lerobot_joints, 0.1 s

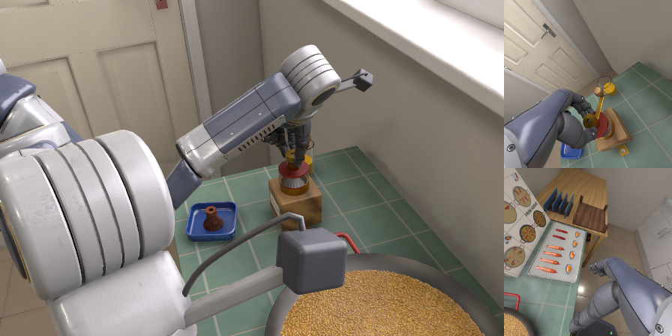R joints -54 83 65 108 -97 -87 44, 458 -257 279, 26 18 -95, -2 -98 -19, 96, tips 15 -12 123, 21 106 124, 4 106 125, -13 107 122, -28 104 102. L joints -13 53 30 68 -65 -109 74, 537 347 151, 0 0 -100, 28 -96 0, 22, tips 15 -29 123, 24 -67 125, 6 -66 125, -9 -40 65, -21 -39 59. Torso joints 571. Base. Camera 481 -352 633, -3 81 -58, 100 -3 -8
{"right_j1.pos": -54.5, "right_j2.pos": 82.9, "right_j3.pos": 65.3, "right_j4.pos": 107.6, "right_j5.pos": -97.5, "right_j6.pos": -87.3, "right_j7.pos": 44.0, "right_grip.pos": 100, "right_thumb_x.pos": 14.9, "right_thumb_y.pos": -12.0, "right_thumb_z.pos": 123.1, "right_index_x.pos": 21.1, "right_index_y.pos": 105.6, "right_index_z.pos": 124.2, "right_middle_x.pos": 3.9, "right_middle_y.pos": 106.3, "right_middle_z.pos": 125.3, "right_ring_x.pos": -12.6, "right_ring_y.pos": 106.7, "right_ring_z.pos": 121.6, "right_little_x.pos": -28.1, "right_little_y.pos": 104.4, "right_little_z.pos": 102.2, "left_j1.pos": -13.5, "left_j2.pos": 53.1, "left_j3.pos": 29.9, "left_j4.pos": 68.2, "left_j5.pos": -65.5, "left_j6.pos": -109.0, "left_j7.pos": 74.1, "left_grip.pos": 23, "left_thumb_x.pos": 15.4, "left_thumb_y.pos": -29.4, "left_thumb_z.pos": 123.4, "left_index_x.pos": 23.8, "left_index_y.pos": -66.8, "left_index_z.pos": 125.3, "left_middle_x.pos": 6.2, "left_middle_y.pos": -66.2, "left_middle_z.pos": 124.7, "left_ring_x.pos": -9.5, "left_ring_y.pos": -40.2, "left_ring_z.pos": 65.1, "left_little_x.pos": -21.4, "left_little_y.pos": -39.2, "left_little_z.pos": 59.1, "t1.pos": 570.5, "forward.pos": 0.0, "left.pos": 0.0, "turn_left.pos": 0.0}

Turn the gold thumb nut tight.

{"right_j1.pos": -54.4, "right_j2.pos": 82.8, "right_j3.pos": 65.4, "right_j4.pos": 107.6, "right_j5.pos": -97.4, "right_j6.pos": -87.3, "right_j7.pos": 44.0, "right_grip.pos": 100, "right_thumb_x.pos": 14.9, "right_thumb_y.pos": -12.0, "right_thumb_z.pos": 123.1, "right_index_x.pos": 21.1, "right_index_y.pos": 105.6, "right_index_z.pos": 124.3, "right_middle_x.pos": 3.9, "right_middle_y.pos": 106.3, "right_middle_z.pos": 125.3, "right_ring_x.pos": -12.6, "right_ring_y.pos": 106.7, "right_ring_z.pos": 121.6, "right_little_x.pos": -28.1, "right_little_y.pos": 104.3, "right_little_z.pos": 102.2, "left_j1.pos": -14.8, "left_j2.pos": 44.9, "left_j3.pos": 28.0, "left_j4.pos": 82.6, "left_j5.pos": -55.7, "left_j6.pos": -100.5, "left_j7.pos": 50.2, "left_grip.pos": 6, "left_thumb_x.pos": 21.4, "left_thumb_y.pos": -73.4, "left_thumb_z.pos": 99.4, "left_index_x.pos": 19.8, "left_index_y.pos": -38.8, "left_index_z.pos": 114.3, "left_middle_x.pos": 5.2, "left_middle_y.pos": -43.2, "left_middle_z.pos": 113.7, "left_ring_x.pos": -9.5, "left_ring_y.pos": -40.2, "left_ring_z.pos": 62.6, "left_little_x.pos": -20.4, "left_little_y.pos": -39.2, "left_little_z.pos": 56.1, "t1.pos": 570.6, "forward.pos": -0.1, "left.pos": 0.0, "turn_left.pos": 0.0}
